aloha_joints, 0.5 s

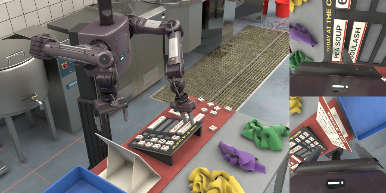R joints 31 127 -30 117 -81 30 -37, 289 -502 318, 0 0 -100, -68 -73 0, 110. L joints 95 -9 -117 73 -55 -5 66, 525 -128 100, 31 -13 -94, -90 29 -33, 33. Torso joints 786. Base. Camera 852 -1497 1145, -32 78 -53, 94 35 -6
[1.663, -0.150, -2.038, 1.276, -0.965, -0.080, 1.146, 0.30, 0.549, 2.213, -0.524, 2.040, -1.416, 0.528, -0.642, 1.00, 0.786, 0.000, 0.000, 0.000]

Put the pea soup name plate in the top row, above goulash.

[1.643, -0.214, -2.047, 1.145, -1.023, 0.027, 1.100, 0.22, 0.545, 2.212, -0.521, 2.039, -1.417, 0.528, -0.642, 1.00, 0.785, 0.000, 0.000, 0.000]
